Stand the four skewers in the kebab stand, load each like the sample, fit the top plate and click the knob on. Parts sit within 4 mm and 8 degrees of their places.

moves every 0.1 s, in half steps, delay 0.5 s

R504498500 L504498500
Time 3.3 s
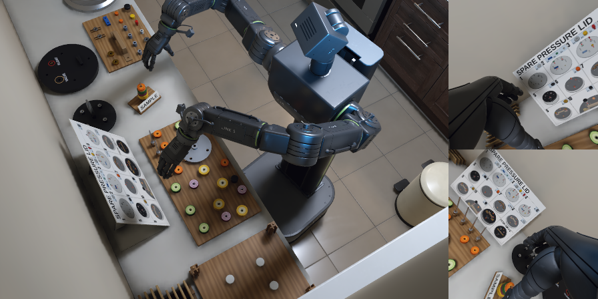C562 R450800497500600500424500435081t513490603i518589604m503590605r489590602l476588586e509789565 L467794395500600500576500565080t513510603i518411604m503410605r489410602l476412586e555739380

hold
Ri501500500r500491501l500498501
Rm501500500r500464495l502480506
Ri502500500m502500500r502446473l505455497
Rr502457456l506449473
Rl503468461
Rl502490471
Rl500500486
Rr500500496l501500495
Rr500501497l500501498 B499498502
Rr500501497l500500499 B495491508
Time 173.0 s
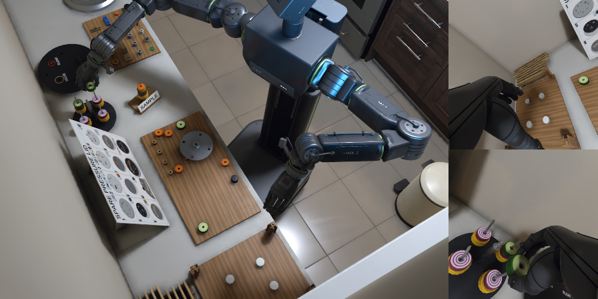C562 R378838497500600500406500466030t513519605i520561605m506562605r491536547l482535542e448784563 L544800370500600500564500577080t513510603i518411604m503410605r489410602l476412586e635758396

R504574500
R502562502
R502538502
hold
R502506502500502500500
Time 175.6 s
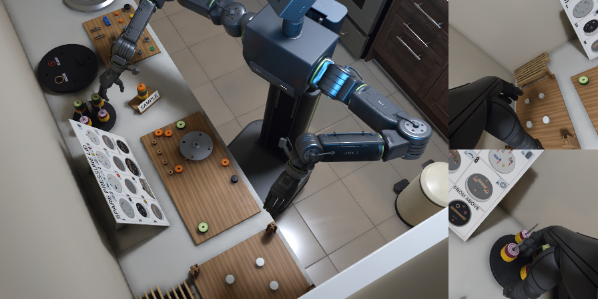C562 R406845490505600494422500438053t513506605i520572605m506572606r491534553l482533549e454780573 L545800370500600500564500577080t513510603i518411604m503410605r489410602l476412586e635758396

R648542461493446486500
R648544461493448486500
R642550462495450486500
R632556467495454486500
R598558475497466488500
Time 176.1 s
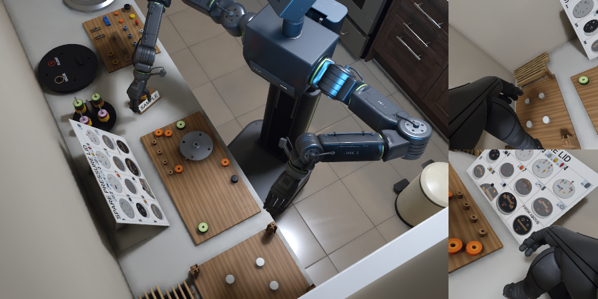C562 R433852483515598491447500415053t513506605i520572605m506572606r491534555l482533550e455780574 L545800370500600500564500577080t513510603i518411604m503410605r489410602l476412586e635758396

R565554483497478492500
R534540494
hold
hold
R502502502500498500500
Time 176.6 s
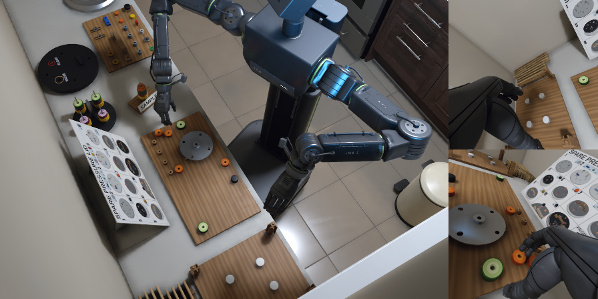C562 R459862476525597494477500403053t513506605i520572605m506572606r491534555l482533550e452786568 L545800370500600500564500577080t513510603i518411604m503410605r489410602l476412586e635758396

hold
hold
hold
hold
hold
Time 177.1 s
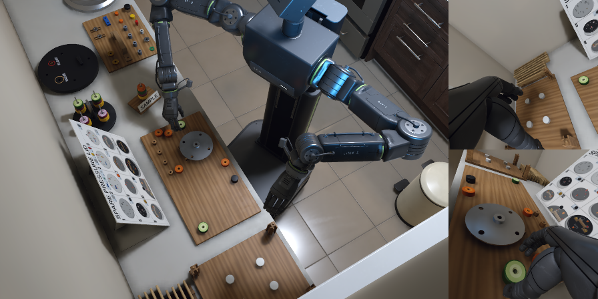C562 R463867475527596495481500402053t513506605i520572605m506572606r491534555l482533550e450789565 L545800370500600500564500577080t513510603i518411604m503410605r489410602l476412586e635758396

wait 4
R500516500t500505500i500494500m500494500
R500532500t500510500i500488500m500489500
R500534500t500511500i500488500m500488500
R502524500t500509500i500495500m500494500
R502512502t500503500i500497500m500497500
Rt500502499m500498499
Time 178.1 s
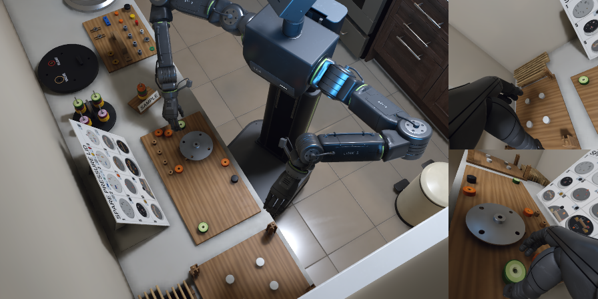C562 R463867475527596495482500402052t513507605i520571605m506571606r491534555l482533550e450789565 L545800370500600500564500577080t513510603i518411604m503410605r489410602l476412586e635758396

Rt500506498i500496499m500495498r500500498l501501498
R500496502t500509498i500495499m499494498
R498482500500502500500t500510498r500500498
R488466501500504500500t500511498i499495499m500494498r500500498l500500498
R460450501500514500500i499495499r500500498
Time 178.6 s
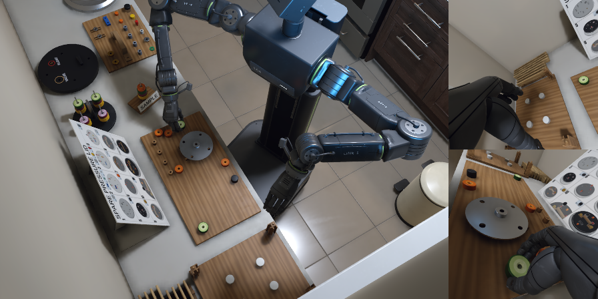C562 R463872475527596495482500402033t513515605i520560605m506561606r491534555l482533550e450791564 L545800370500600500564500577080t513510603i518411604m503410605r489410602l476412586e635758396

R424440501500524500500m500493498r500500498l500500498
R392438502498532500500t501511498r500500498l500500498
R370440501498538500500m500494499r500500498
R360444500498542500500r500501498l500501498
R356446500500544500500
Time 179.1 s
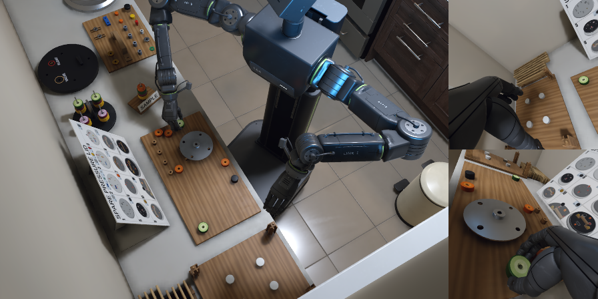C562 R461868475527596495480500402030t513517604i520559605m505560605r491534552l482533547e450789565 L545800370500600500564500577080t513510603i518411604m503410605r489410602l476412586e635758396

R354446500500544502500
R354446500500544502500r500501498l500501499
R354446500500544502500
R354448502500544502500
R354450502500544502500
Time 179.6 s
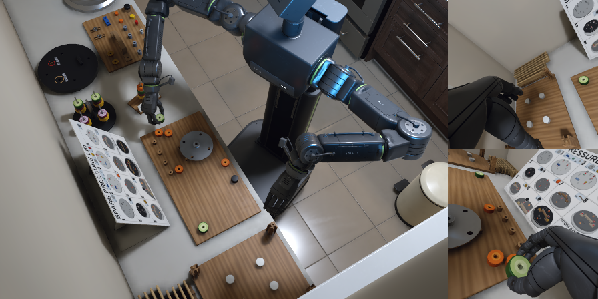C562 R438858475525596488457500410030t513517604i520558605m506559605r491535549l482534544e451785567 L544800370500600500564500577080t513510603i518411604m503410605r489410602l476412586e635758396

R354450500500544502500
R352454501500544500500
R352458501500546500500e471512434
R354462500500546502500e471512426
R362468500500544502500e472510420
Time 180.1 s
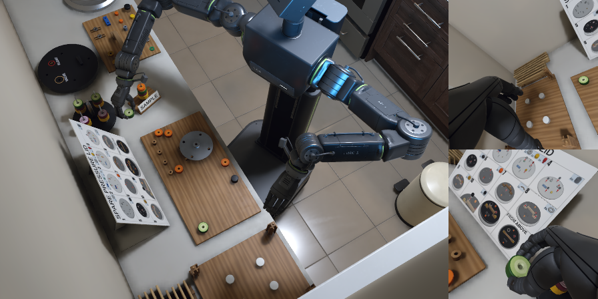C562 R409848474521596481433500426030t513517604i520558605m506559605r492536547l481535543e449785564 L544800370500600500564500577080t513510603i518411604m503410605r489410602l476412586e635758396

R384474500500536502500e477508423
R414482500500528502500
R448490500
hold
hold
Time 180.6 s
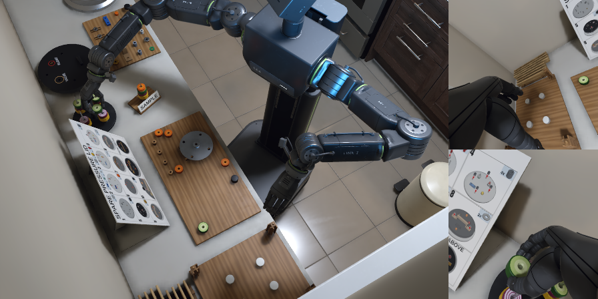C562 R381840474515596476415501448030t513517604i520558605m506559605r492536547l481535543e444788552 L544800370500600500564500577080t513510603i518411604m503410605r489410602l476412586e635758396

R498498500
hold
hold
R502510498
R502524496502500502500
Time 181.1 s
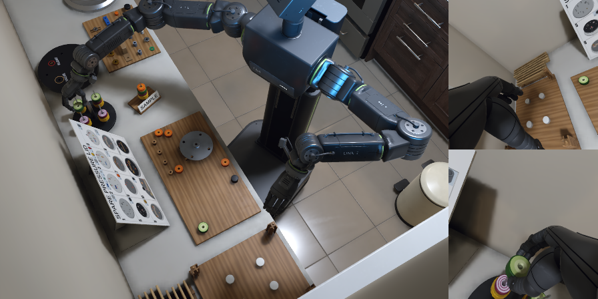C562 R369838474512596474409500458030t513517604i520558605m506559605r492536547l481535543e442789544 L544800370500600500564500577080t513510603i518411604m503410605r489410602l476412586e635758396

R502538496
R502548496
R502564498
R504576500
R502574502
R502562502
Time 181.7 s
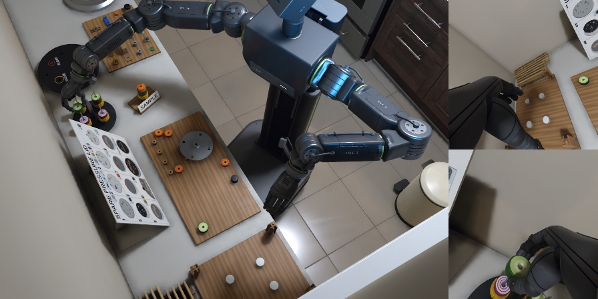C562 R369840473512596475409500459030t513517604i520558605m506559605r492536547l481535543e442790543 L544800370500600500564500577080t513510603i518411604m503410605r489410602l476412586e635758396

R502540502
hold
hold
hold
hold
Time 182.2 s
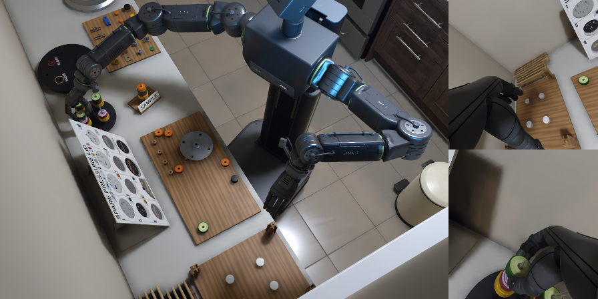C562 R369853473511596475409500458030t513517604i520558605m506559605r492536547l481535543e442795540 L544800370500600500564500577080t513510603i518411604m503410605r489410602l476412586e635758396

R502496500t500508499m500495499
R502492500t500503500i500499500m500498500
R502478500t500499500i500501500m500501500
R504460500t500499500i500502500m500502500
R512426493t500499500i500502500m500502500
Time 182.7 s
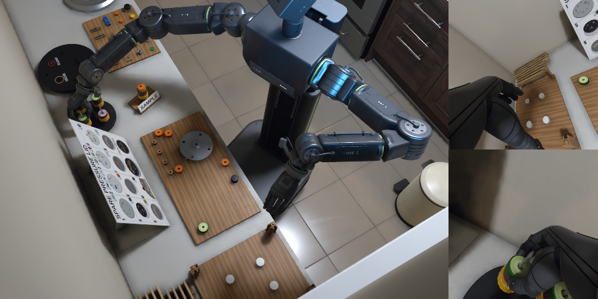C562 R369857473511596475409500459030t513517604i520558605m506559605r492536547l481535543e442796539 L544800370500600500564500577080t513510603i518411604m503410605r489410602l476412586e635758396

R519394487500498500500t500498500i500503500m500502500
R531370478500494500500t500495500i500507500m500507500r500499501l500500501
R538358469502492502500t500491500i500510500m500510500r500499504l500500502e497448518
R545354463502490502500t500494500i500509500r500499503l500499503
R547354461504488502500r500499506l501498505
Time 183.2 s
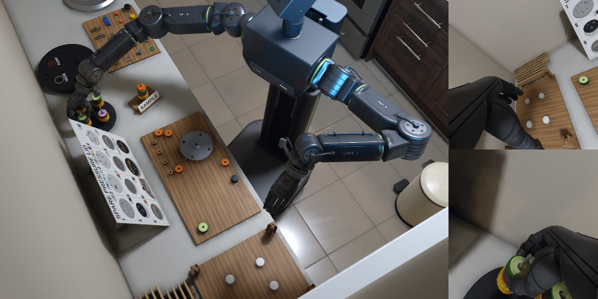C562 R369853473511596475409500458033t513515604i520560605m506561606r492536547l481535543e442794540 L544800370500600500564500577080t513510603i518411604m503410605r489410602l476412586e635758396

R551356458502488502500t500499500r500499504
R551358458502488500500r500499504l500500502
R553370458502488502500r500500502l500500501
R555388456504488502500l500500501
R562420447504486502500
